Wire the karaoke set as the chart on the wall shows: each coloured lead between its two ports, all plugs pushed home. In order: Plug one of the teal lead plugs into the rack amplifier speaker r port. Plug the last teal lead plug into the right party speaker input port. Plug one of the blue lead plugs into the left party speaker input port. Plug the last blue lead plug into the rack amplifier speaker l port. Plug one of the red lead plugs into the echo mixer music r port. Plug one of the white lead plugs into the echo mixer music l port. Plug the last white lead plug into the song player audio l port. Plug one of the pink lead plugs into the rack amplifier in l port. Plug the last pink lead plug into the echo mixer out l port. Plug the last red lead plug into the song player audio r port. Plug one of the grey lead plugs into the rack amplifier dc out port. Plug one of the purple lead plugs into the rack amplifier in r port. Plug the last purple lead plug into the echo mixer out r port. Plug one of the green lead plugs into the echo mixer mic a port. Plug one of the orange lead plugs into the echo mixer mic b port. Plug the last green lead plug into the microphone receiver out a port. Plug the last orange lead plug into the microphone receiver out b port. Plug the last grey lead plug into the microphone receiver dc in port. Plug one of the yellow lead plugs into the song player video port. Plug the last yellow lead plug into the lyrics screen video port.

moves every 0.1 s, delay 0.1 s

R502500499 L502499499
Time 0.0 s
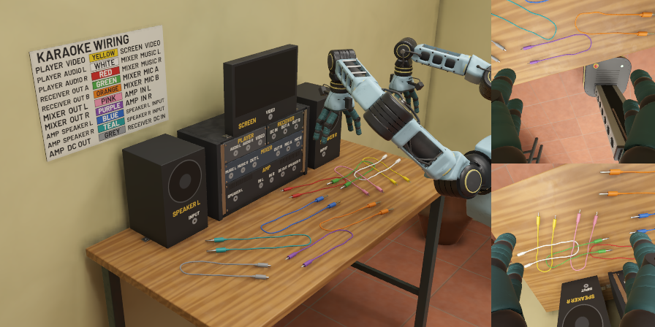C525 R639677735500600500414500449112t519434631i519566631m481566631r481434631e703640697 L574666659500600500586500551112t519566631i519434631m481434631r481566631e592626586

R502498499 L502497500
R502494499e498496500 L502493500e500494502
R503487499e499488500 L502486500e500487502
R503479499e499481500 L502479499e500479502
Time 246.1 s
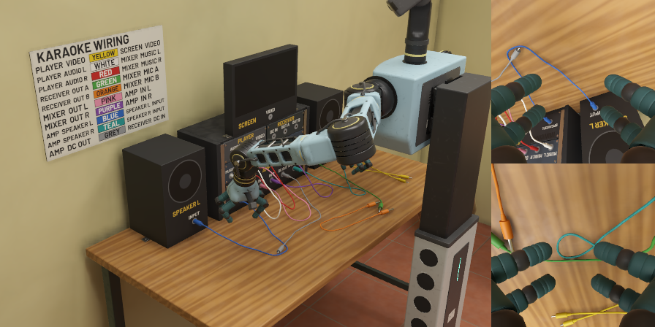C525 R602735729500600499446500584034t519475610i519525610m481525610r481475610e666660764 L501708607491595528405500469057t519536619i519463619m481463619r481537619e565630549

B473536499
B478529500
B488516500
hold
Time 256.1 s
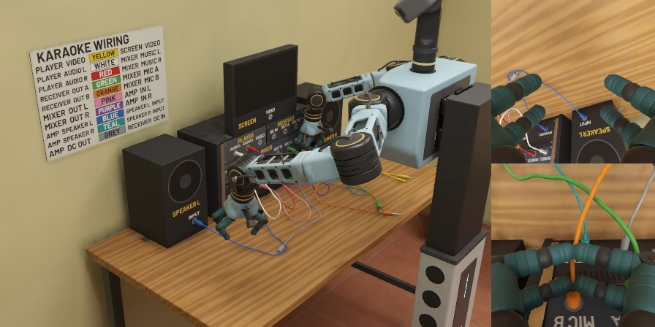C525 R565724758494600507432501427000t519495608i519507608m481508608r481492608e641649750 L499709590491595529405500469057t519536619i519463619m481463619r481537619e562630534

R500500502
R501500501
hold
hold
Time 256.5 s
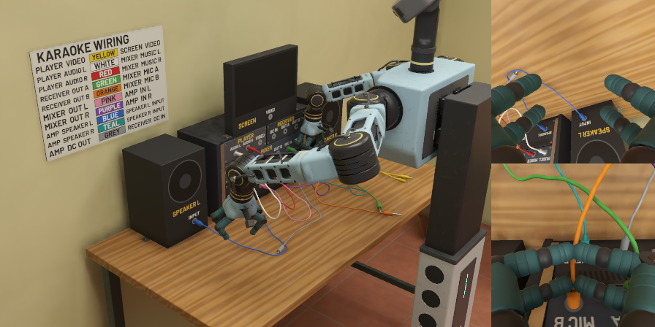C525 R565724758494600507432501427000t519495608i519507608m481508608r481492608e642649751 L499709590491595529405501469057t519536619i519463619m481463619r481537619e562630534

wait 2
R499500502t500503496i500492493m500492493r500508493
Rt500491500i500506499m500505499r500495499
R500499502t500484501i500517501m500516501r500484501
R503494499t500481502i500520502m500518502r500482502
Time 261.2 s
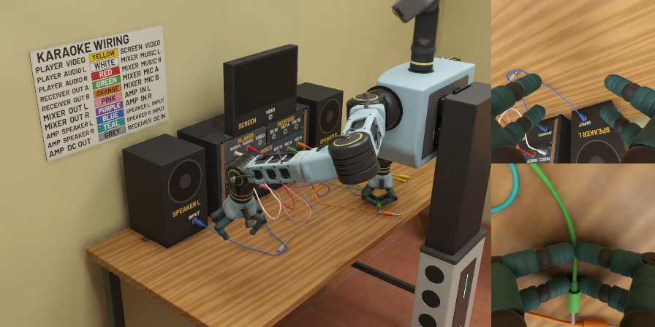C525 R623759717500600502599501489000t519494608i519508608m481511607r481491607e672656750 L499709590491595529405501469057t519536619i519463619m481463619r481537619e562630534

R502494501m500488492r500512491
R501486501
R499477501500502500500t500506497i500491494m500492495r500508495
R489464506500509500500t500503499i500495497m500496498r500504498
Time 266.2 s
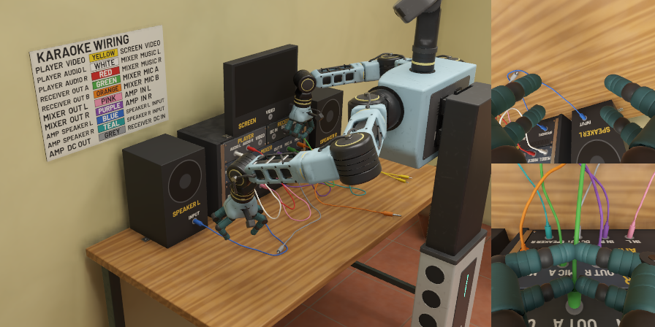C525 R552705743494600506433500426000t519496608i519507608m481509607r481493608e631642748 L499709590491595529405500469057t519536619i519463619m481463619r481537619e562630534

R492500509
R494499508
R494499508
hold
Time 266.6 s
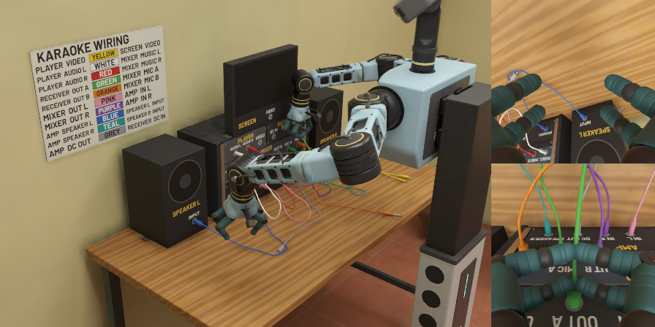C525 R551705744494600506433500426000t519496608i519507608m481509607r481493608e630642747 L499709590491595529405500469057t519536619i519463619m481463619r481537619e562630534

R495499506
R497499505
R499499503
R500499502
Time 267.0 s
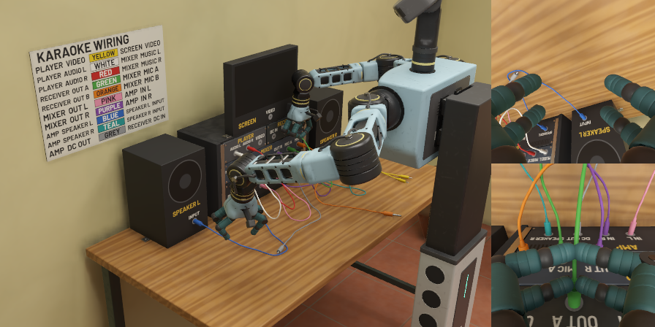C525 R551705744493600506433500426000t519496608i519507608m481509607r481493608e630642747 L499709590491595529405500469057t519536619i519463619m481463619r481537619e562630534

R501499501
hold
hold
hold
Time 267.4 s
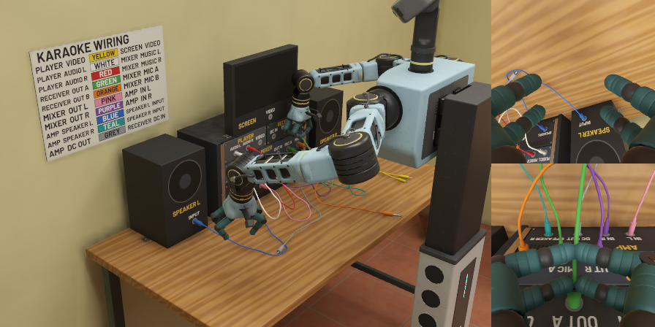C525 R551705744494600506433500426000t519496608i519507608m481509607r481493608e631642748 L499709591491595529405501469057t519536619i519463619m481463619r481537619e562630534

R500499502
Rt500505495i500490491m500491493r500509492
Rt500493500i500503498m500502499r500497499
Rt500482502i500515501m500513502r500485502
R503493499t500483502i500519502m500516502r500482502
R510486493499502500500t500484501i500517502m500517502r500482502
R525480479499510500500t500493500i500509501m500509501r500491501
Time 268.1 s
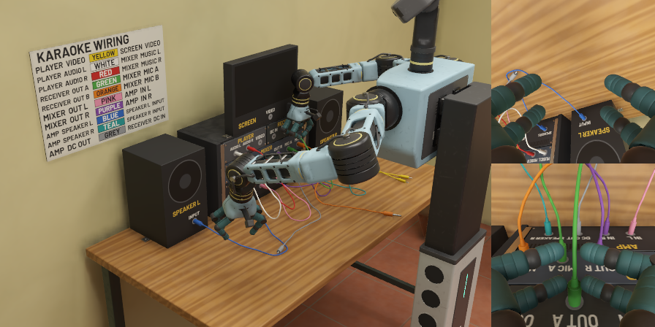C525 R551704744494600506433500426019t519482610i519517609m481518609r481483609e631642748 L499709591491595529405501469057t519536619i519463619m481463619r481537619e562630534

R539480467499520500500i500503500m500503500r500497500
R550494458499536499500e527499511
R555511454498550498500e526507508
R557526454497559498500e524515505
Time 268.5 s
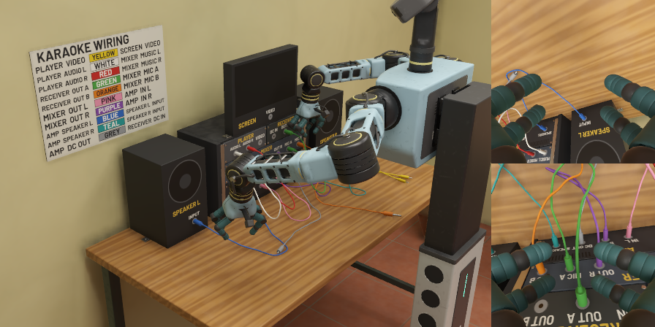C525 R561699735494600507420499440034t519475610i519525610m481525609r481474610e638640751 L499709591491595529405501469057t519536619i519463619m481463619r481537619e563630534

R557534455497563498500e524521503
R557537457497565499500e525524501
R557537459497565499500
R558538460497565500500
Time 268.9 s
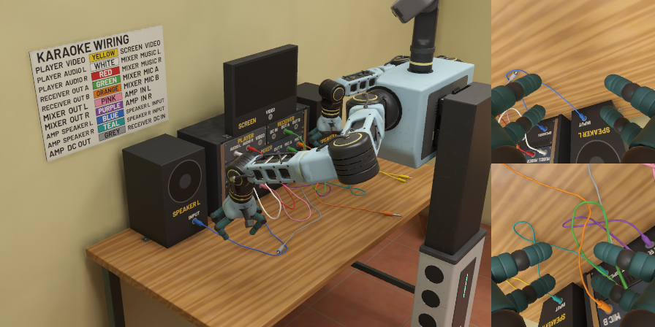C525 R579709720500600506400499505034t519475610i519525610m481525609r481474610e647646753 L499709591491595529405501469057t519536619i519463619m481463619r481537619e563630534

R558537462497565500500
R559537464498565501500
R559538466498565501500
R559541468498565502500e542524489
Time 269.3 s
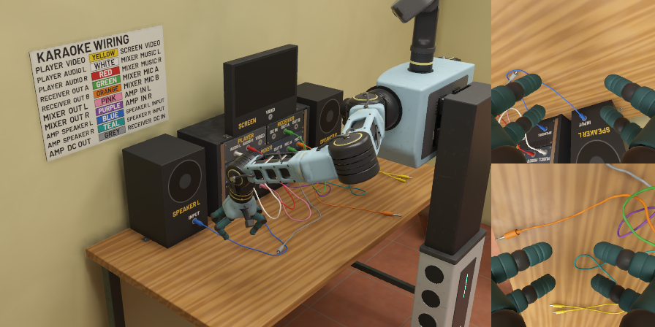C525 R600723706502600502437500577034t519475610i519525609m481525609r481474610e660658750 L499709591491595529405501469057t519536619i519463619m481463619r481537619e563630534

R555546472499564502500e541522487
R541555482499559502500
R524561492499551501500
R512555499500535501500
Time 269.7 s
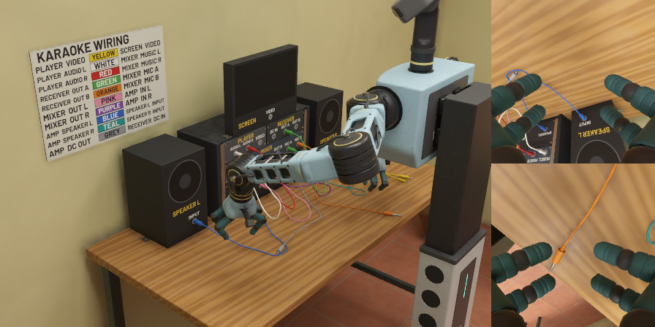C525 R614736698501600500495500600034t519475610i519525609m481525609r481474610e670664747 L499709591491595529405501469057t519536619i519463619m481463619r481537619e562630534

R505542501500519501500
R502524501
hold
hold
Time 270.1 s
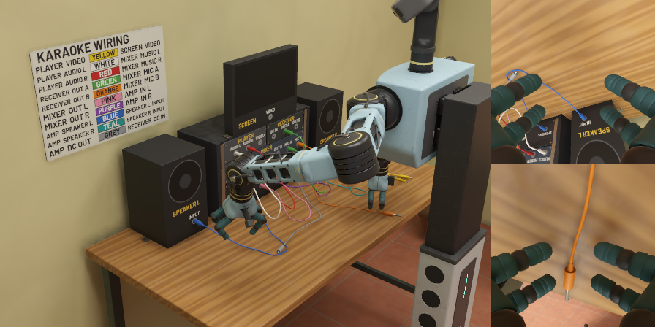C525 R617752698501600499525501597034t519475610i519525609m481525609r481474610e673669743 L499709591491595529405501469057t519536619i519463619m481463619r481537619e562630534

hold
hold
R502505500500503500500t500504500i500495500m500495500r500504500
R503509499501506501500
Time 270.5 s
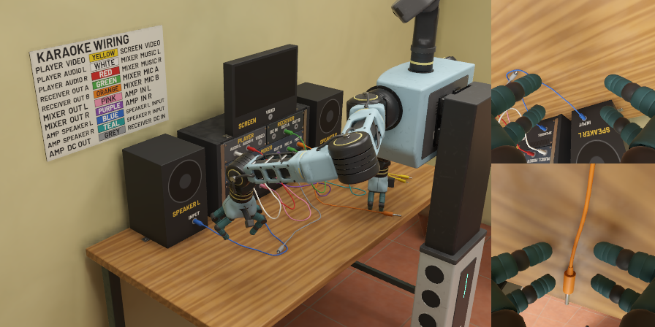C525 R617753698500600499526501597034t519475610i519525609m481525609r481475610e673670743 L499709591491595529405501469057t519536619i519463619m481463619r481537619e562630534

R504514499501508501500t500504500
R504515499501508501500t500506500i500495500m500495500r500506500
R503515499501506501500i500495500m500495500
R502513500t500506500i500495500m500495500r500506500e497504498
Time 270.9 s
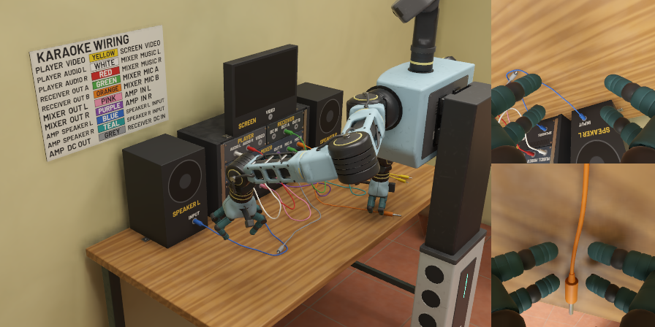C525 R618757697500600500534500594022t519481610i519519609m481519609r481480610e673671741 L499709591491595529405501469057t519536619i519463619m481463619r481537619e562630534

R501510500500502501500t500506500i500495500m500495500r500506500
R501507501t500506500i500495500m500495500r500505500
Rt500505500i500495500m500495500r500505500
R502506502t500505500i500495500m500496501r500504501
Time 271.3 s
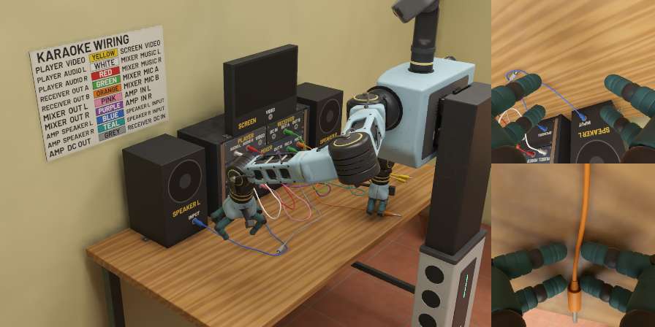C525 R618759697499600500536500593007t519489609i519513609m481513608r481487608e673672741 L499709590491595529405501469057t519536619i519463619m481463619r481537619e562630534

Rt500505500i500496500m500496501r500504501
Rt500504501i500496501m500496501r500504501
Rt500504501i500496501m500502502r500498502
Rt500504501i500496501
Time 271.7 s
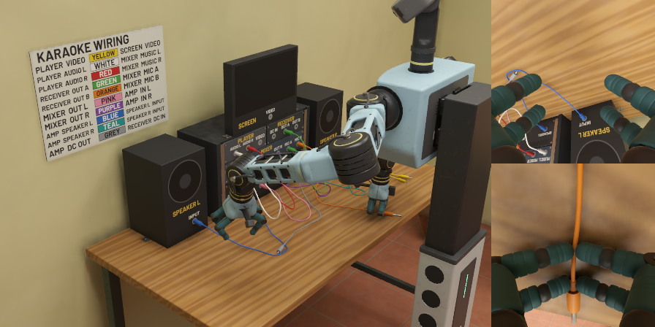C525 R618759697499600500536500593000t519493609i519509608m481510608r481490608e673672741 L499709590491595529405501469057t519536619i519463619m481463619r481537619e562630534

Rt500501499i500498499m500498499r500502499
Rt500504496i500492494m500492495r500508495
Rt500508493i500487490m500487491r500513491
Rt500509493i500486489m500486490r500514490
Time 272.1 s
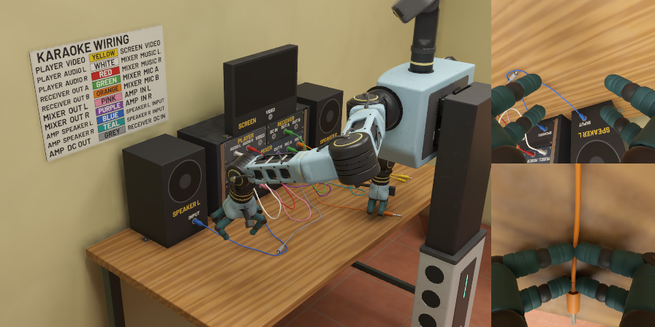C525 R618760697499600501536500593000t519495607i519508607m481509607r481491606e673672741 L499709591491595529405501469057t519536619i519463619m481463619r481537619e562630534

R501499501
R501494501i500488491
R501487501
R500478502500498500500
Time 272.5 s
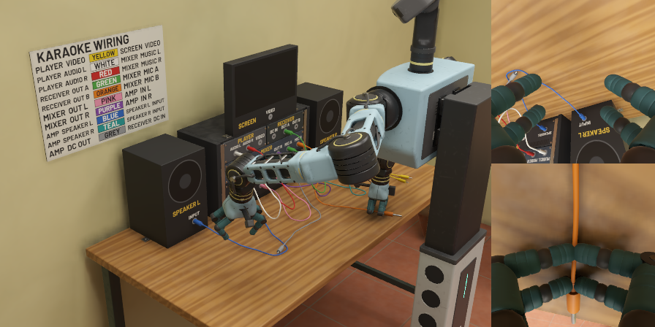C525 R618759697499600500536500593000t519496607i519507607m481508607r481492607e673672741 L499709591491595529405501469057t519536619i519463619m481463619r481537619e562630534

R493465506500491500500
R484454513500481499500
R473448521500464499500e483474519
R465447526500448498500e475471520
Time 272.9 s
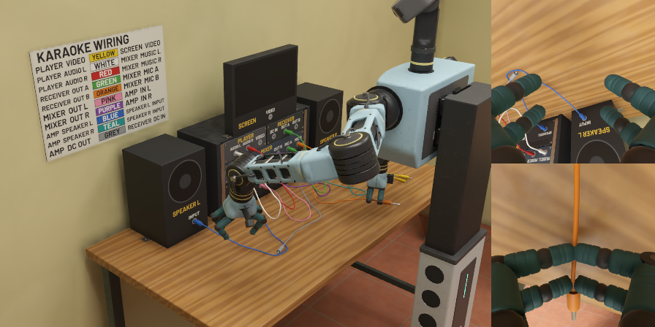C525 R615747700499600500524500597000t519496607i519507607m481508607r481492607e673668743 L499709591491595529405501469057t519536619i519463619m481463619r481537619e562630534

R461448530500438498500e472469519
R460449532500434498500e472468517
R462450534501433498500
R463450534501432498500
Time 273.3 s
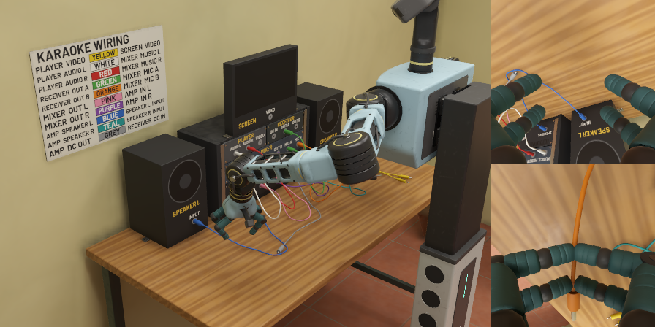C525 R602730710500600500457500590000t519496607i519507607m481508607r481492607e665659750 L499709591491595529405501469057t519536619i519463619m481463619r481537619e562630534

R465450536501432498500
R466450537501432499500
R467450540501432499500
R468451542502432500500e486470505
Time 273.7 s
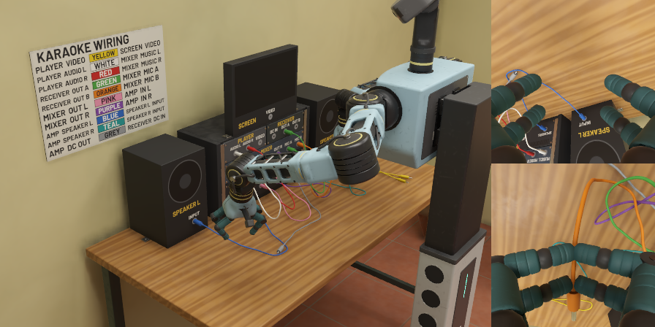C525 R589712724501600502403500526000t519496607i519507607m481508607r481492607e658647754 L499709591491595529405501469057t519536619i519463619m481463619r481537619e563631534

R466453545502432500500
R465459547502433500500
R465480547502438500500
R467503543501447501500
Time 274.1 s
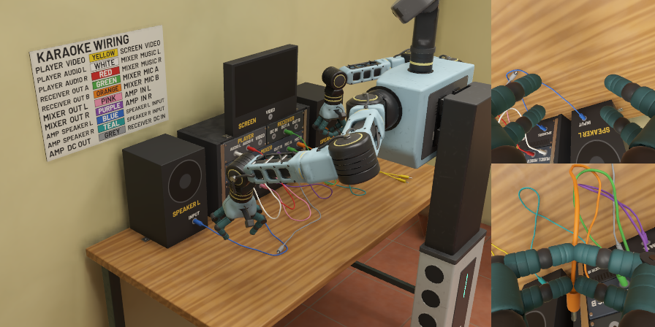C525 R579699737499600504408500460000t519496607i519506607m481508607r481492607e654640755 L499709591491595529405501469057t519536619i519463619m481463619r481537619e563631534

R475518533501464501500
R484522521501480501500
R493517510
hold
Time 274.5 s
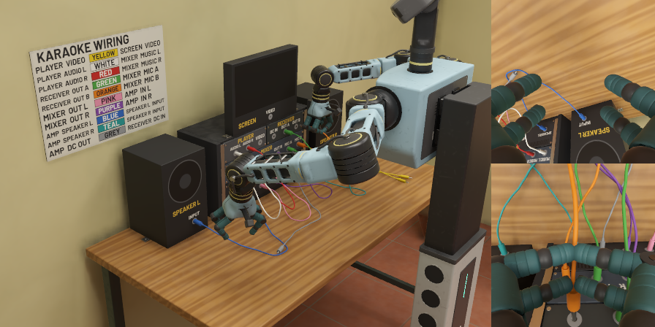C525 R570704748497600503431500428000t519496607i519506607m481508607r481492607e648641754 L499709591491595529405501469057t519536619i519463619m481463619r481537619e563631534

R501504501
hold
hold
hold
hold
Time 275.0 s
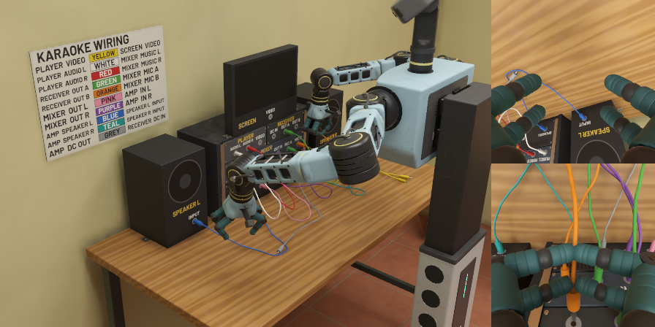C525 R570705748497600504432500427000t519496607i519506607m481508607r481492607e648642754 L499709591491595529405501469057t519536619i519463619m481463619r481537619e563631534

hold
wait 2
R501499501
R499500503500499501500
R497500504
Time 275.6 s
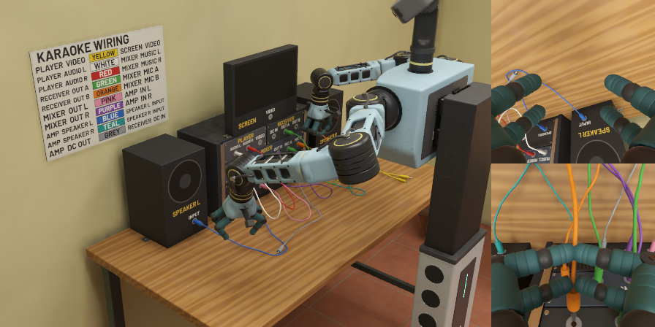C525 R570705748496600504432500427000t519496607i519506607m481508607r481492607e648642754 L499709591491595529405501469057t519536619i519463619m481463619r481537619e563631534

R497500505
R496500505
R496500505
R496499505
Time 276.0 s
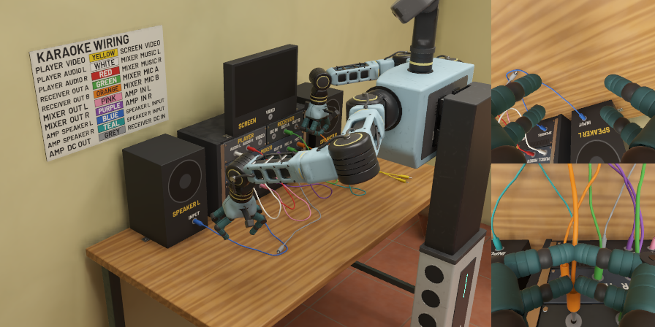C525 R568706750496600503433500426000t519496607i519506607m481508607r481492607e646642753 L499709591491595529405501469057t519536619i519463619m481463619r481537619e563631534

R497497505
R497497505
R496498505
R496499505
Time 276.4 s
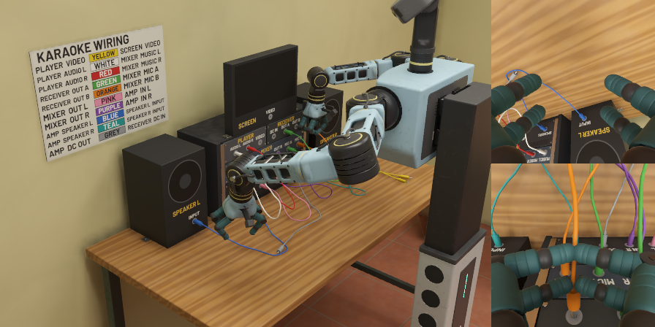C525 R566705752496600503433500426000t519496607i519506607m481508607r481492607e645642753 L499709591491595529405501469057t519536619i519463619m481463619r481537619e563631534

R495499505
R495499505
R494500506e492497498
R494500507
